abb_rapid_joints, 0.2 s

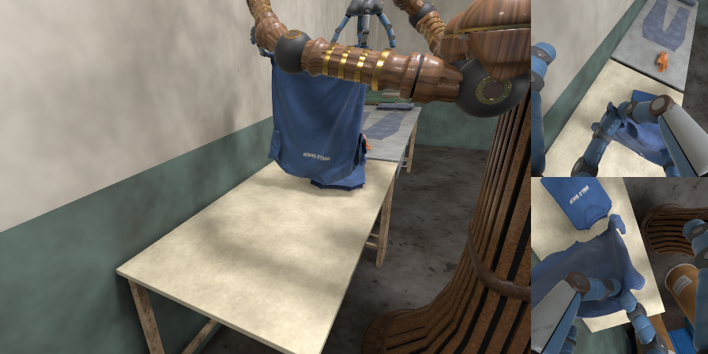R joints 73 113 -47 119 133 -111 -47, 430 -300 1490, 0 0 -100, -33 94 0, 0, tips 0 -11 175, 116 0 177, 1 8 173, -116 0 177. L joints -1 99 -62 54 99 -70 127, 811 -303 1490, 15 -76 -63, -40 -63 66, 0, tips 0 11 175, 116 0 176, 0 -9 173, -115 0 177. Torso joints 423. Base. Camera 219 1002 1492, 42 -82 -39, -90 -43 -6
T_ROB_R: MoveAbsJ [73.3,112.8,-47.3,118.8,133.1,-111.0,-46.6], vmax, fine, tool0;
T_ROB_R: g_MoveTo 0.0;
T_ROB_R: Set_thumb [0.0,-10.6,174.8];
T_ROB_R: Set_index [115.9,-0.1,176.6];
T_ROB_R: Set_middle [0.8,8.5,173.1];
T_ROB_R: Set_ring [-115.6,-0.1,177.1];
T_ROB_L: MoveAbsJ [-1.2,98.6,-61.9,54.5,99.4,-70.4,126.7], vmax, fine, tool0;
T_ROB_L: g_MoveTo 0.0;
T_ROB_L: Set_thumb [0.0,10.6,175.0];
T_ROB_L: Set_index [116.1,0.0,176.5];
T_ROB_L: Set_middle [0.4,-8.8,173.2];
T_ROB_L: Set_ring [-115.1,0.1,176.9];
Set_torso [422.9];
Set_base [0.0,0.0,0.0];

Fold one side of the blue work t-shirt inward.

T_ROB_R: MoveAbsJ [71.8,113.6,-48.7,120.6,133.3,-108.3,-44.4], vmax, fine, tool0;
T_ROB_R: g_MoveTo 0.4;
T_ROB_R: Set_thumb [0.0,6.6,162.7];
T_ROB_R: Set_index [116.3,-0.1,176.2];
T_ROB_R: Set_middle [0.1,-15.3,155.1];
T_ROB_R: Set_ring [-115.2,-0.1,177.5];
T_ROB_L: MoveAbsJ [0.7,98.1,-62.1,55.8,100.1,-72.6,126.4], vmax, fine, tool0;
T_ROB_L: Set_thumb [0.0,-7.3,162.7];
T_ROB_L: Set_index [115.9,0.0,176.2];
T_ROB_L: Set_middle [-0.1,14.9,155.1];
T_ROB_L: Set_ring [-116.0,0.0,176.9];
